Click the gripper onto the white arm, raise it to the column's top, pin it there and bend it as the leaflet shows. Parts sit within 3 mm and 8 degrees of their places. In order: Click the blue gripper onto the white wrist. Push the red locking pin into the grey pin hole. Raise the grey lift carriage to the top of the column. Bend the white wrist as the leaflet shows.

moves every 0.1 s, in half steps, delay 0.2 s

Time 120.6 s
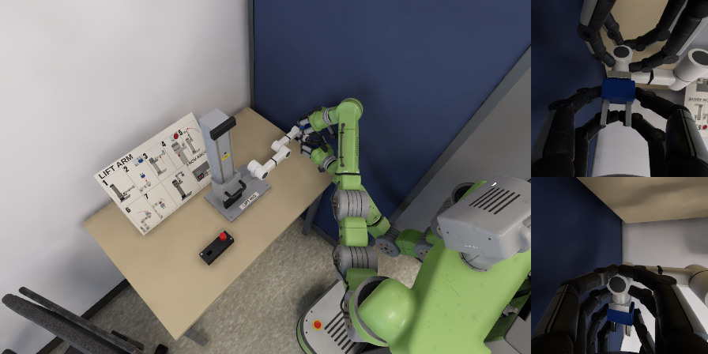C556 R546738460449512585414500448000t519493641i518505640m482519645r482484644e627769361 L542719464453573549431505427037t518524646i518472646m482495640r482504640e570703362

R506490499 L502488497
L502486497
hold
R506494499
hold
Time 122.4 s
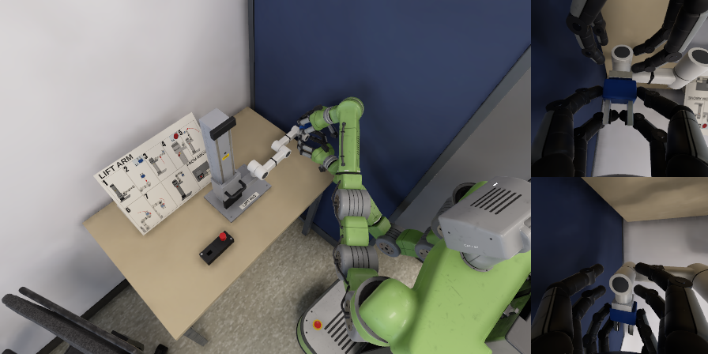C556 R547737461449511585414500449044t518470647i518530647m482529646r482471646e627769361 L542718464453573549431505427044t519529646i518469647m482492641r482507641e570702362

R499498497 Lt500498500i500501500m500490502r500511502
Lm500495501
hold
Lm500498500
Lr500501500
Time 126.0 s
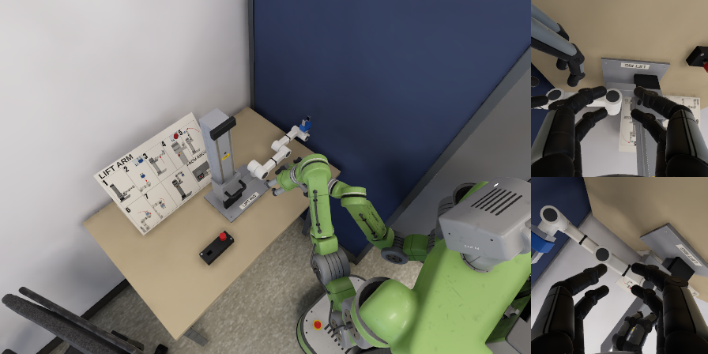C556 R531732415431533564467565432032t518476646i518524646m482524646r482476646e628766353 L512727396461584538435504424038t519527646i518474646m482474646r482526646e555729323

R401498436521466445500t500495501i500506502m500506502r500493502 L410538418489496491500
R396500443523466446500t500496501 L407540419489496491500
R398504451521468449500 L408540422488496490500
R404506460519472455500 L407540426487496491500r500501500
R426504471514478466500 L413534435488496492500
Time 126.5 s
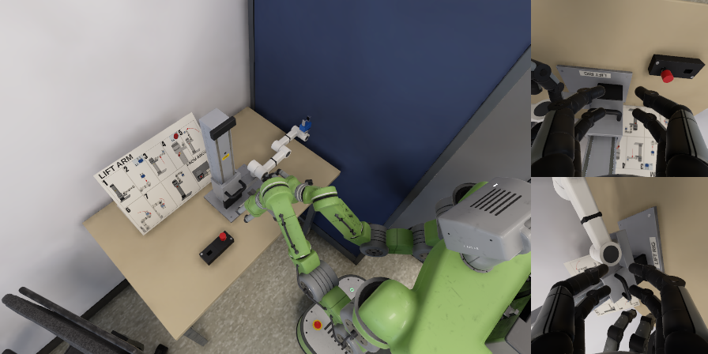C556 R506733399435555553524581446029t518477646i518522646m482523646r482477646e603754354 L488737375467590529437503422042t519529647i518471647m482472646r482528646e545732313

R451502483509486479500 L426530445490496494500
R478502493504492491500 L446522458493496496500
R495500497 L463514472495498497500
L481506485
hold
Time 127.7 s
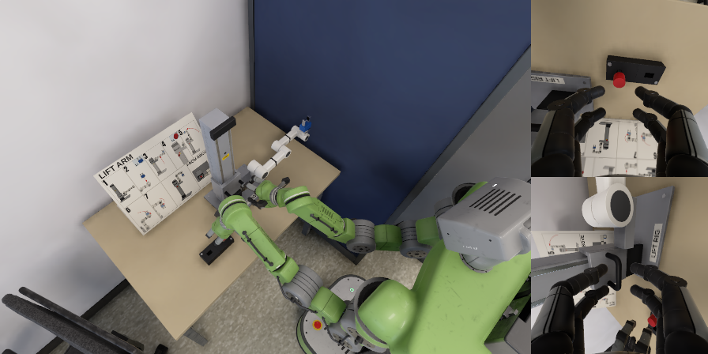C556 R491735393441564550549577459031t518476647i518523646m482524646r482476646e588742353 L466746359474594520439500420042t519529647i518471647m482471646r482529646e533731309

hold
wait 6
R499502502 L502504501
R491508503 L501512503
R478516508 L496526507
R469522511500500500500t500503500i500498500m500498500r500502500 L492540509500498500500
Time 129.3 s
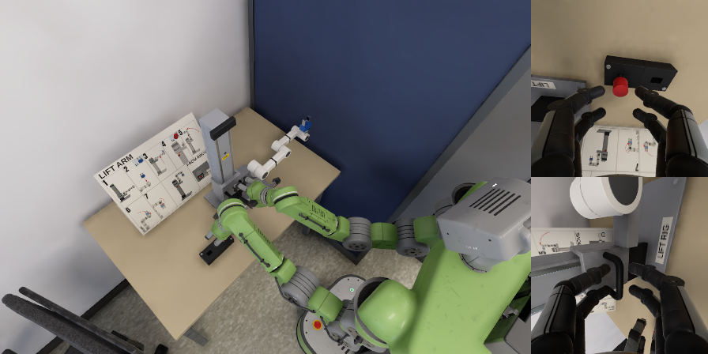C556 R483740396442565549549576458025t518480647i518521646m482521646r482478646e584740355 L464755362474595519440500420042t519529647i518471647m482471646r482529646e532737310

R498502503t500505500i500495500m500496500r500504500 Lt500494500i500505500m500507500r500493500
Rt500505500i500495500m500496500r500504500 L503498499t500500499i500500499m500505500r500495500
Ri500495500m500496500r500504500 Lt500492497i500511496m500508497r500492497
Rm500496500r500504500 Lt500480491i500528487m500523488r500477488
Rm500496500r500504500 Lt500470484i500540477m500534478r500466478
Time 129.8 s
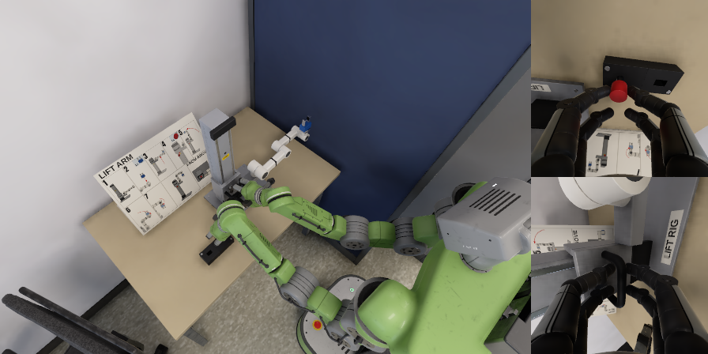C556 R479744398442564550549577459009t518488647i518513647m482515646r482484646e583740356 L463759362474595520440500420021t519517647i518480647m482485647r482515647e532739310

Rt500502499i500498499m500498499r500502499 Li500540477m500527482r500472482
Rt500507498i500491497m500493497r500508497 Lt500473486i500538479m500524486r500476486
Rt501500500i500499500m500500501r500501500 Lm500522487r500477487
Rt500503499i500495498m500495499r500505499 Lt500474487i500537480r500478487
Rt500498501i500503501m500501502r500498502 Lt500475487m500522487
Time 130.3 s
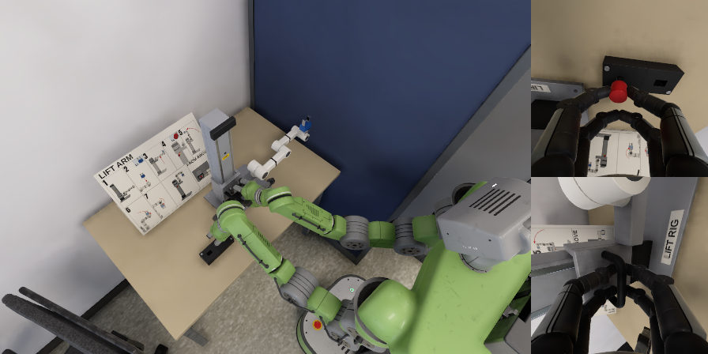C556 R479744398441564550549577459000t518492646i518507646m482510645r482490645e583740356 L463759362474595520440500420017t519515646i518482646m482495642r482505642e532739310

Lt500475488i500536481m500521488r500479488
L503496499t500476488i500535482m500520488r500480488
Rt500499500 L503490499
L503480499m500520489r500480489
R503496499 L503464499i500534483
R503490499 L503452499
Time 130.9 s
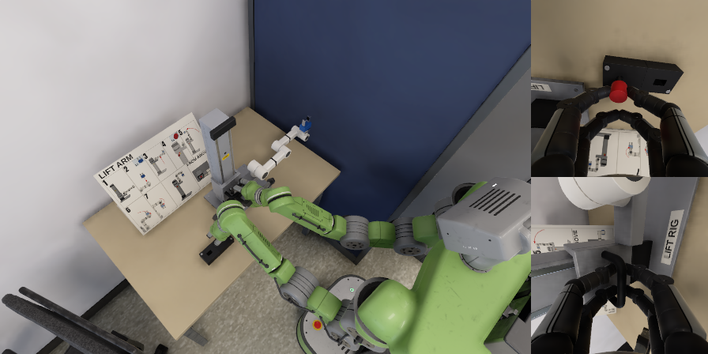C556 R479744398441564550549577459002t518491647i518509646m482509647r482491647e583740356 L463758362474595520440500420017t519515646i518482646m482495642r482505642e532739310

R503478499 L503446499
R502462501 L504448498
R502438501 L510450495506500506500t499477489m500519489r500481489
R503412499i500494498 L521452490512500515500
R505384496i500486495m500486495 L536448485522502526500e541530469
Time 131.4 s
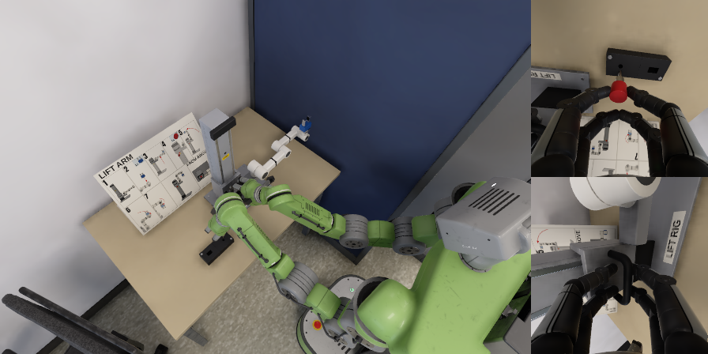C556 R478741398442565549550576458011t518491646i518518649m482517649r482491647e582738356 L463747362474594520440500420017t519515646i518482646m482495642r482505642e530731311

R509368494i500478493m500478493 L550438482529504536500
R509370494i500473491m500474491 L555434485533504540500
R508374495i500470490m500471490 L552432493537504543500
R507376497i500469488m500470488 L548434502539504544500
R507378497i500468487m500469487 L547434511539504546500
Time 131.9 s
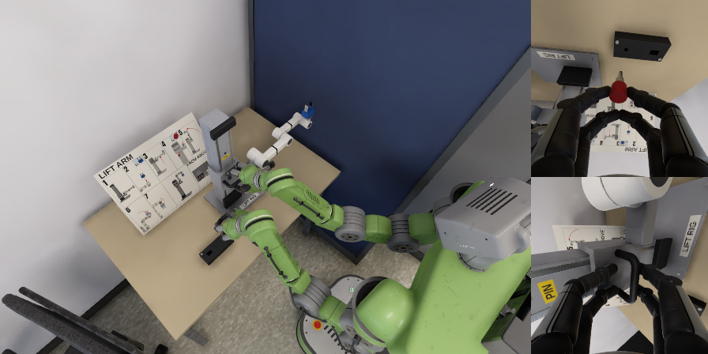C556 R478717399441564550549577459019t518491646i518525651m482525651r482491647e576726357 L472732360450576541438502422017t518515646i518482646m482495642r482505642e542740303

R507380497i500468486m500469486 L544432521539504546500
R506384499i500468486m500469486 L540432530539504546500
R504396498i500469486m500470486 L535432542539506546500
R503408499i500470486m500471486 L531432551541506548500
R503424499e484438506 L528432561541504548500e516530494
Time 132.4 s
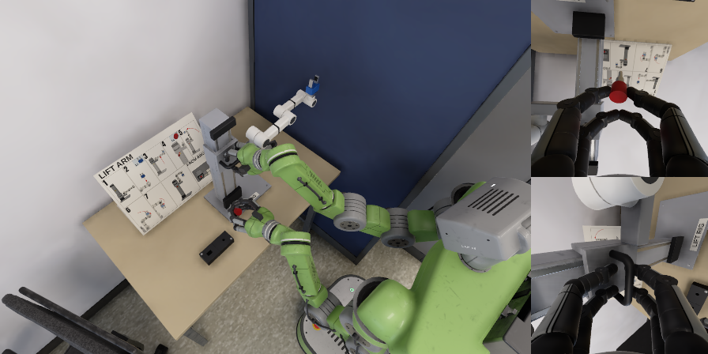C556 R478691398442564550549577459007t518491646i518514647m482514647r482491647e570706358 L482714365429533563434502425017t518515646i518482646m482495642r482505642e553757297

R504436500i500475487m500475487 L525434568541504548500
R507448497i500478488m500478489 L521440571537504543500i499533483r500482489
R507458497i500480489m500480490 L516446567533506538500
R507468497i500482490m500482491 L507460559524504530500
R508468495 L500474545514502519500
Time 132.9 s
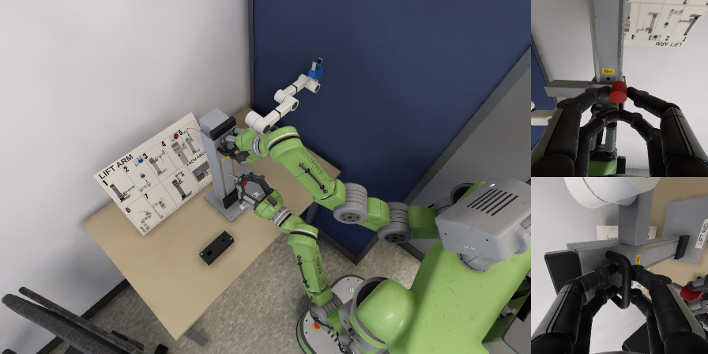C556 R477678399442564550549577459000t518490647i518505645m482505644r482490647e568693358 L487696382429482568431502428017t518515646i518482646m482495642r482505642e558766297

R509470497i500481490m500481490 L493486529508502510500
Ri500480490m500480490 L492492516
Rm500480490 L494496506
L499496502t501477489i499534483r500481489
L504496500i499534483
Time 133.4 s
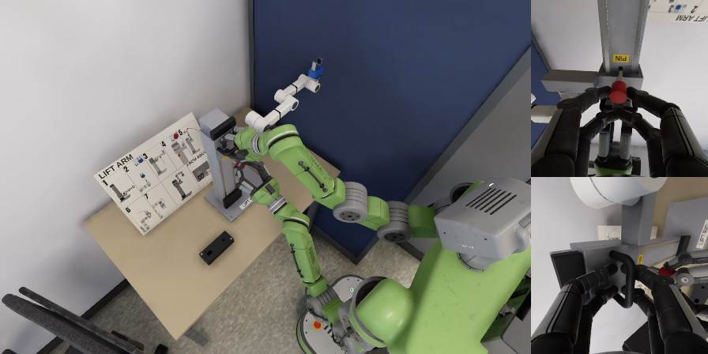C556 R477677399442564550549577459004t518490646i518510646m482510646r482490647e568691358 L485691391433468567430501429017t518515646i518482646m482495642r482505642e556767303

Li499533483
Li499533483
Li499533483
Li499533483
Li499533483
Li499533483
Li499533483
L508494495i499533483
hold
Ri500478490 L509494497
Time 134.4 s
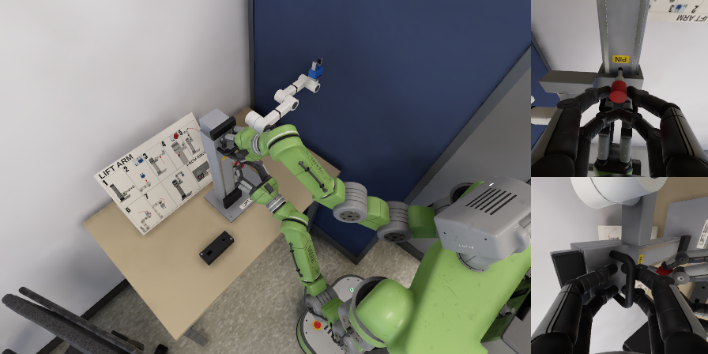C556 R477677399441564550549577459004t518490646i518510646m482510646r482490647e568692358 L484691392433468567429501429017t519515646i518482646m482495642r482505642e555766304

hold
hold
Ri500477489m500478489
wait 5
L503496499
Ri500476489 L499496502501500503500
L498496503
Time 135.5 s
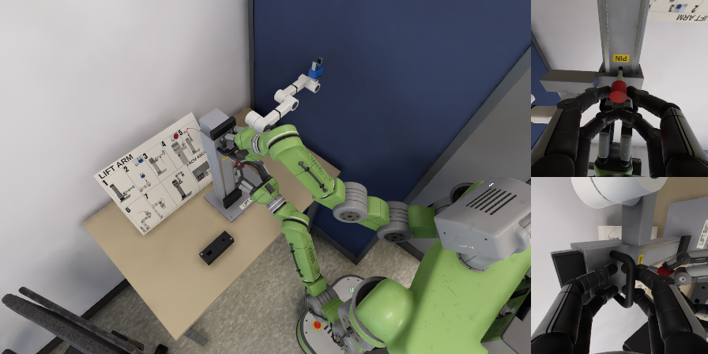C556 R477677399441564550549577459004t518490646i518511647m482510647r482490647e568692358 L485691391433468567429501429017t519515646i518482646m482495642r482505642e555766304

Ri500476488 L497496505501500503500
L496496507501502503500
L495496508
L497496508
Rm500477488 L500496504
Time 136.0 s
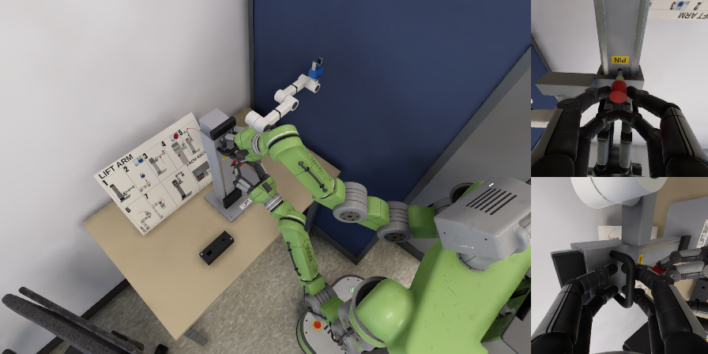C556 R477677399441564550549577459004t518490646i518510647m482510647r482490647e568692358 L483691393433467567429500429017t519515646i518482646m482495642r482505642e554766305

L502496501
hold
hold
hold
Ri500476487 L502496501
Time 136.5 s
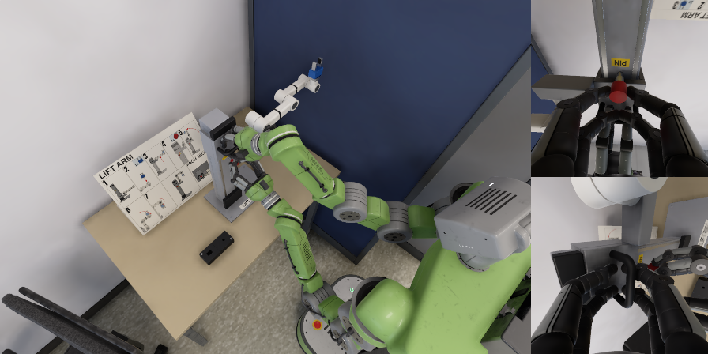C556 R477677399441564550549577459004t518490646i518510647m482510647r482490647e568692358 L481691395434466567429499430017t519515646i518482646m482495642r482505642e553766306

L498496506
L494496510
L489496514
Ri500476487 L485496516
L485498516
L484498518
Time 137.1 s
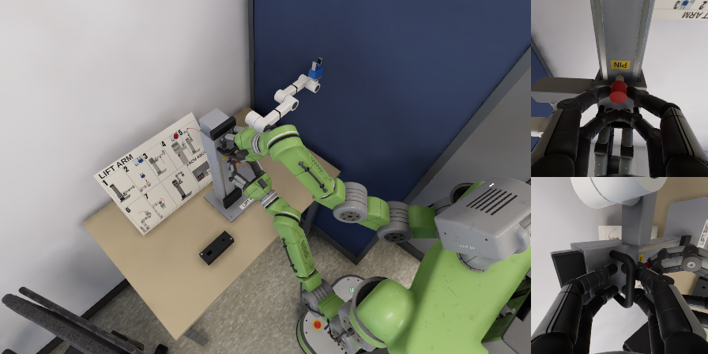C556 R477677399441564550549577459004t518490646i518510646m482510647r482490647e568692358 L479691396434466567429499430017t519515646i518482646m482495642r482505642e552765308

L488498516t500476488i500535483m500520488r500480488
hold
Lt500475488i500536482m500522487r500478487
L496498507t500474487i500537481m500523486r500478486
L500498504
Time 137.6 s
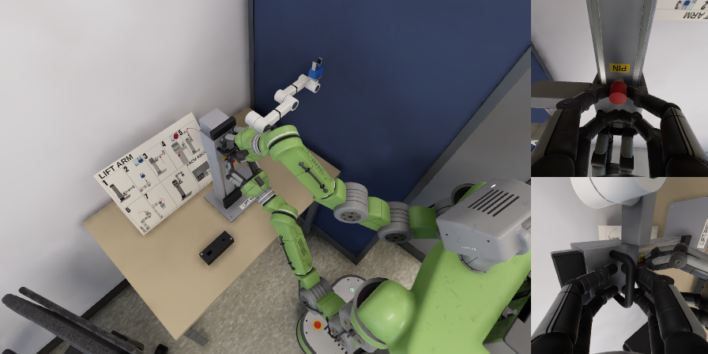C556 R477677399441563550549577459004t518490646i518510646m482510647r482490647e568692358 L477691398434467567429499430017t519514646i518482646m482495642r482505642e550764309

L504498500
Ri500475487m500476488 L509498497
L509496497
hold
Lt500475487i500536481m500521487r500479487
hold
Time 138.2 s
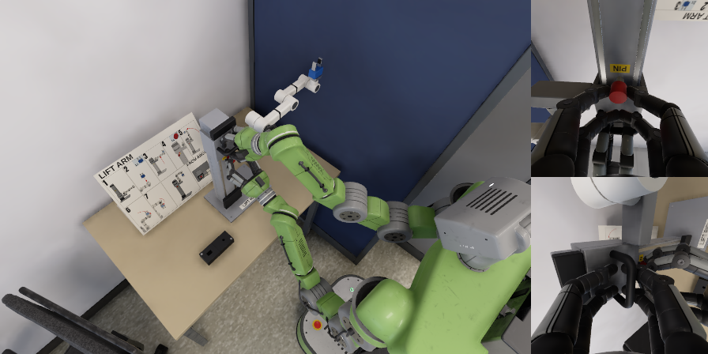C556 R477677399441564550549577459004t518491646i518510646m482510647r482490647e568692358 L477691398434467567429499430017t519515646i518482646m482495642r482505642e551764309

hold
R512478493t500494500i500481489m500482489r500495500 Lt500487495i500519493m500511495r500489495
R513482491t500489500i500488490m500489490r500489500 Lt500499500i500501500m500501500r500499500
R515486491t500486500i500494491m500495491r500487500 Lt500501500i500499500m500499500r500501500
R518490487t500485501i500496493m500497493r500489500 L504494498t500501500i500499500m500499500r500501500
R519494486t500484502i500499495m500499495r500488501 Lt500501499i500499499m500499499r500501499
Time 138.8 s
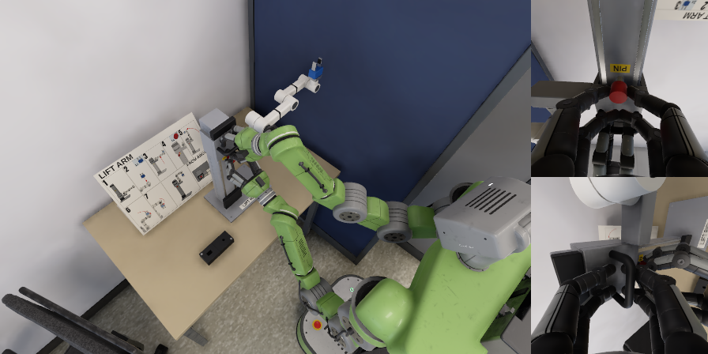C556 R477677399441563550548577459006t518488645i518510645m482510645r482487647e568692358 L478691398434466567429499430019t519516646i518481647m482494643r482506643e551765308

R519498486t500485503i500499497m500499497r500489501 L507494497t500502500i500498500m500498500r500502500
R521496482t500487503i500499498m500499498r500492501 Lt500509500i500492500m500487502r500513502
R525492480i500499498m500499498r500499500 Lt500509500i500491500m500485503r500516503
R533486474t500503500i500497500m500498501r500506499 Lt500506500i500495500m500486503r500514503
R539488473497500498500t500514497i500493500m500494500r500515496 Li500501500m500491502r500509502
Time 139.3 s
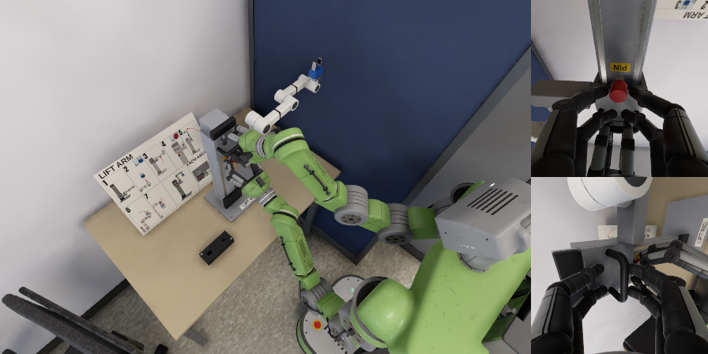C556 R480675396440563550547578459033t518469647i518518644m482518643r482473647e568694357 L478691397434466567429499430032t519522646i518475647m482486644r482514644e551765308

R550490482492504505500t500515496i500494500m500494500r500515496 Li500502500r500505501
R560494498490508512500t500501500i500509503m500508503r500497501
R576502523485512524500t500496502i500512504m500511504 L504494500
R588506540478514534500t500494502m500511503 L504490500498498499500m500499500
R600510555474518540500t500493501i500510501m500510501r500491501 L503484502497498498500
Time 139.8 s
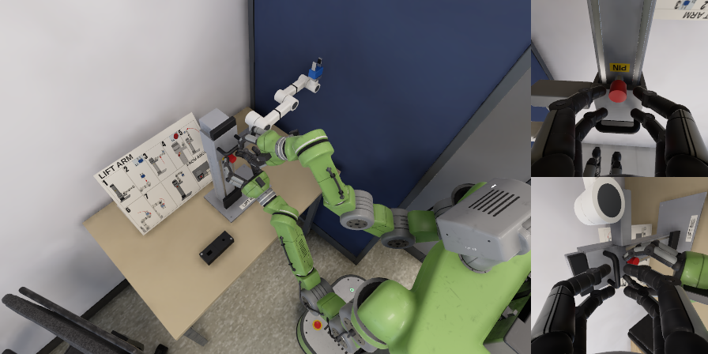C556 R493671392437560549540579454021t518479645i518516645m482517645r482482645e572697355 L478691397434466567429499430037t519526646i518473646m482475646r482526646e551765309

R607510564471522545500 L503478502496496495500
R605510570469524549500 L503474502494496494500
R600510574470522550500t500499500 L503472502494496494500
R597510579470522550500 L502476501496496495500
R592510583469522549500 L503482499498496496500
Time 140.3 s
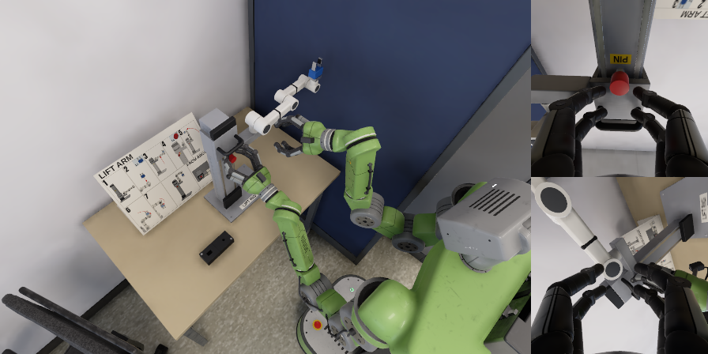C556 R518671407423541549497574432042t518471647i518529647m482529647r482472647e588715366 L478686398431471567431499428037t519526646i518473646m482474646r482526646e549762312

R585508586469522552500 L503488499r500501500
R583506589469524552500 L503488499
R579504591471524553500
R573504594472522551500 L502488497499500502500m500498501
R563502590474520548500
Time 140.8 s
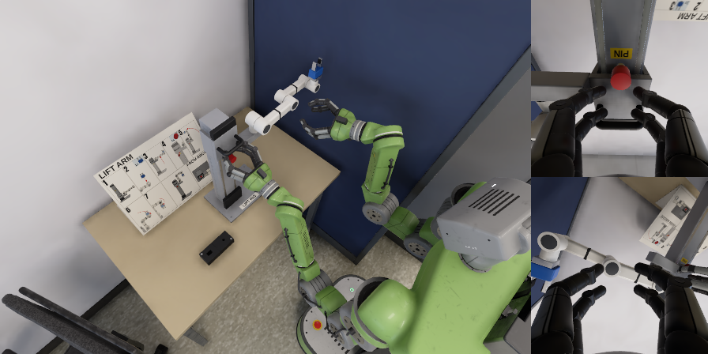C556 R541672429420518557454541421042t518471647i518529647m482529647r482471647e607732377 L478685398429474566432500427037t519526646i518474646m482475646r482526646e549760314

R552502581479518541500 Lr500501501
R541502562484516532500
R530500543489512524500
R516498522494506513500 Lm500497501
R508498510497504505500 Lr500502501
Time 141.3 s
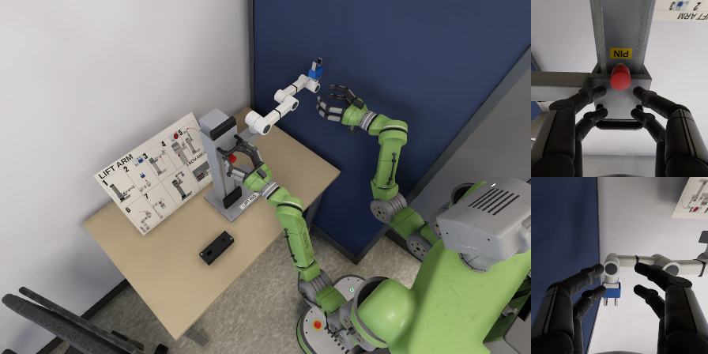C556 R554672450426502567433505426042t518471647i518529647m482529647r482471647e618741383 L478685398429474566432500427037t519526646i518474646m482475646r482526646e549760314

hold
Re493508507
hold
L503488499m500497500r500503501
hold
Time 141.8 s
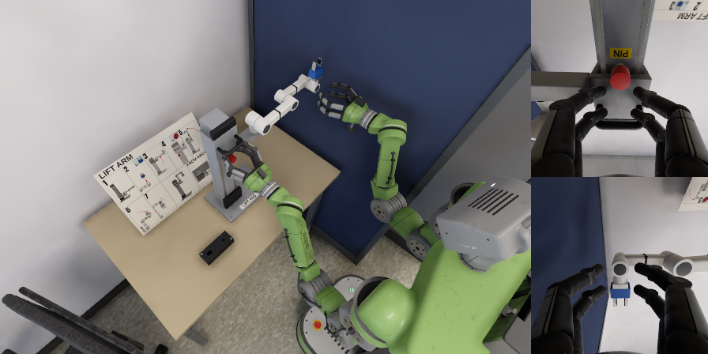C556 R556672452427500569431500427042t518471647i518529647m482529647r482471647e619742383 L478685398429474566432500427037t519526646i518474646m482474647r482525646e549760314

hold
Lm500496501
hold
R506498494 Lr500504501
Lm500495501
R505496496
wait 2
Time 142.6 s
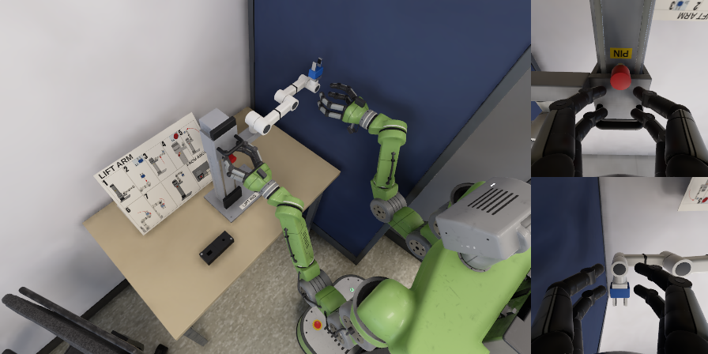C556 R556672452427501569431501427042t518471647i518529647m482529647r482471647e619742383 L478685398429474566432500427037t519526646i518474646m482474646r482526646e549760314

R499498502 Lr500505501
R493498507t500504500i500497500m500497500r500503500
R482498517501498503500t500506500i500495500m500495500r500505500 Lm500494501
R475498524t500506500
R473498528t500506500i500495500m500495500r500505500 Lm500494502
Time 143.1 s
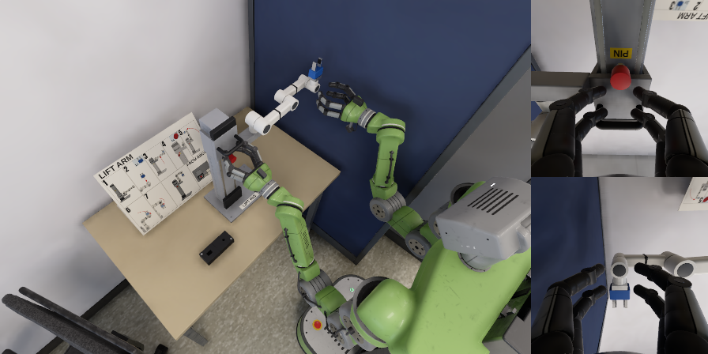C556 R554672454427500568432500427039t518473647i518528646m482528647r482472647e618742384 L478685398429474566432500427037t519526646i518474646m482475646r482526646e549760314

R476498527t500506500i500495500m500495500r500505500
R484496518499500502500t500506500i500495500m500495500r500505500 Lr500506501
R493498507t500506500i500495500m500495500r500505500 Lm500493501
Rt500506500i500495500m500495500r500505500
R504498498t500506500i500495500m500499500r500505500
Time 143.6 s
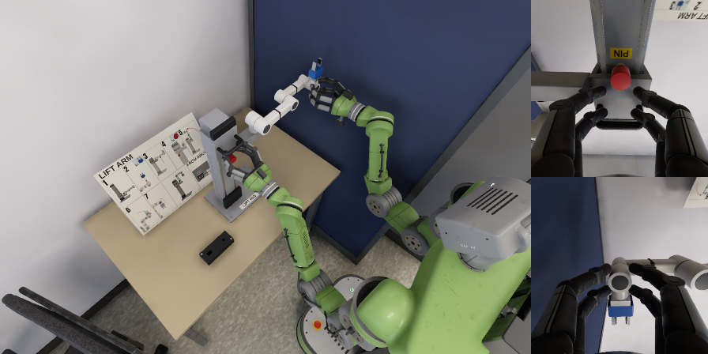C556 R547672460427500568432499427022t518483647i518521646m482521646r482480647e615739387 L478685398429474566432500427037t519526646i518474646m482475647r482526646e549760314

Rt500501500i500495500r500499500
Rt500500499i500495500r500499500 Lm500492502
Rt500508497i500492497m500490497r500510497 Lr500507502
Rt500522490i500475488m500472488r500529487
Rt500531482i500462475m500459476r500542474
Rt500525485i500467479m500462478r500538477
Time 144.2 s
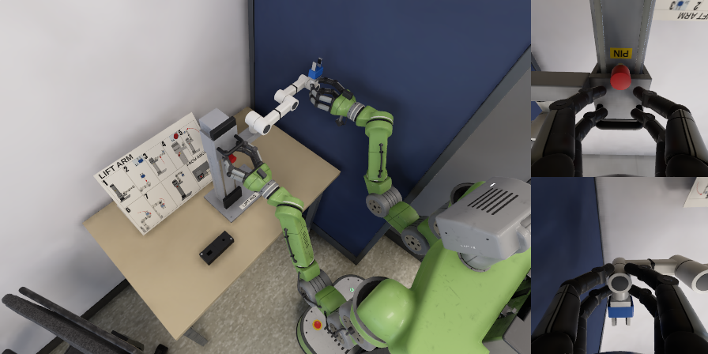C556 R547672461427500568432499427012t518487647i518514647m482519647r482482647e615739387 L478685398429474566432500427037t519526646i518474646m482475646r482526646e549760314

Rt499514492i500475486m500469484r500532483 Lm500491501
Rt499509495i500481490m500475488r500526487
Rt499505497i500487493m500481492r500520491
Rt499501500i500493497m500487496r500514495 Lr500508501
R504492498t499497501i500499499m500493498r500509497 Lm500491502
R504484498
R503470495 Lm500490502r500509502
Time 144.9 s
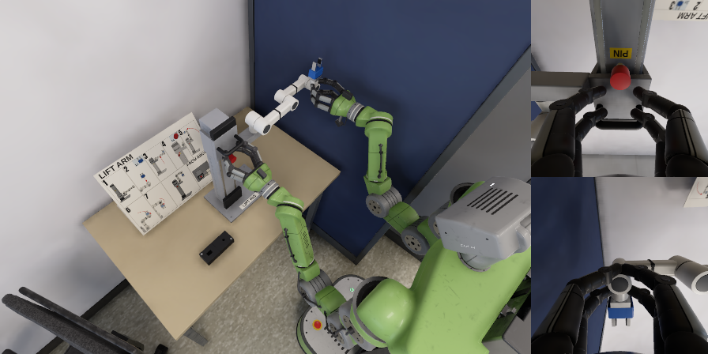C556 R547673461427500568432499427000t520497643i518509644m482517646r482483646e615740387 L478685398429474566432500427037t519526646i518474646m482474646r482525647e549760314

R500446493
R498422489e473446528
R492402483e463432531 L504488498500500500500
R486390474501500503500t499502500i500498499m500489497r500509497 Lm500489502
R478390467t499503499i500496498m500488496r500511496
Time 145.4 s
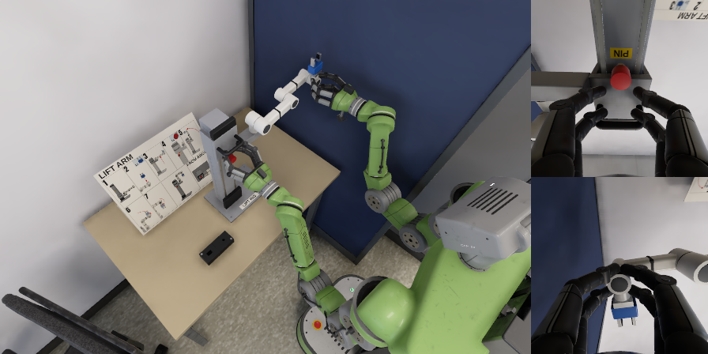C556 R546666460427500568432499427000t520494644i518509644m482519646r482484646e612734390 L478685398429474566432500427037t519526646i518474646m482475646r482526647e549760314

R473394461t499504499i500495498m500486496r500512496 Lr500509501
R466396452t499505498i500494497m500485495r500514495 Lm500488502
R461400446
R455406440t499506497i500492496m500483494r500516494 Lm500487502
R449414434t499507497i500491496m500482493r500518493
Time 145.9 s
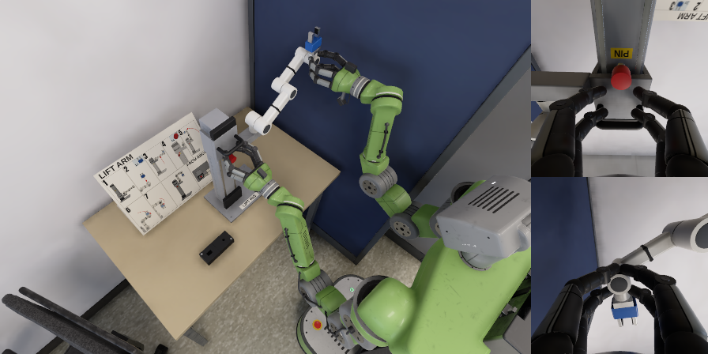C556 R540640453427500568432500427000t520494644i518508644m482519646r482484646e601713393 L478685399429474566432500427036t519526646i518474646m482475646r482526647e549759314

R445422429t499508496i500490495m500481492r500519492
R441428424t499509496i500489495m500480492r500520492 Lm500486502
R438438420i500488494m500479492r500522491
R435446416497498505500t499510495i500487493m500478491r500523490 Li500499501m500485502r500509502
R432456414490498512500t499511494i500486492m500477490r500524489
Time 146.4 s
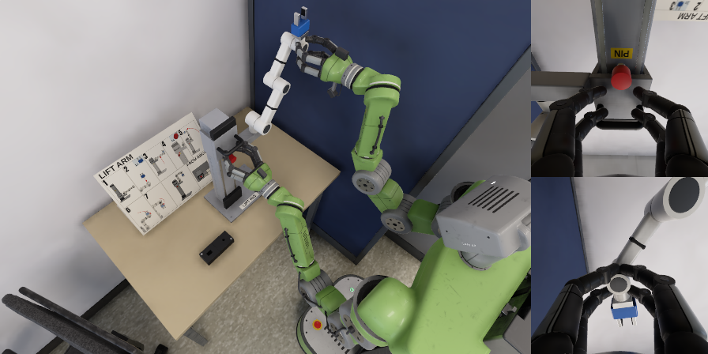C556 R526620438427500568432500427000t520494644i518507644m482518646r482484646e588694384 L478685399429474566432500427036t519526646i518474646m482475646r482526646e549759314

R432466414480498520500t499512494i500485492m500476490r500526489
R435476416469498530500t499513493i500484491m500475488r500527487
R443486426462498537500t499514493i500483491m500474488r500528487 Lm500484502
R458492443457498541500t499514492i500483489m500473487r500530485
R475496461454498542500t499515492i500481489m500472487
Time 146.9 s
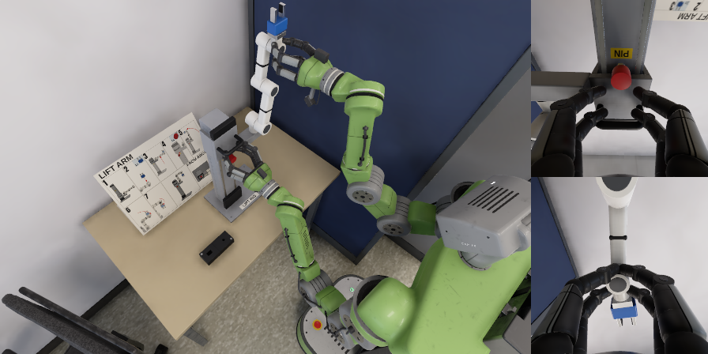C556 R511611421427500568432487428000t520494644i518506643m482517646r482483646e578684368 L478685398429474566432500427037t519526646i518473647m482475646r482526647e549759314

R492498479453498544500t499515491i500480488m500471485r500532483 L503488499i500500499
R504498493453498544500t499516491i500479487m500470484r500533482 Lm500484502
R514500504453498544500m500469484r500534482 Lr500510502
R524500515453498544500t499516490i500477486m500468483r500534481
R537504528453498544500i500477486m500468483r500533482 Lr500512501
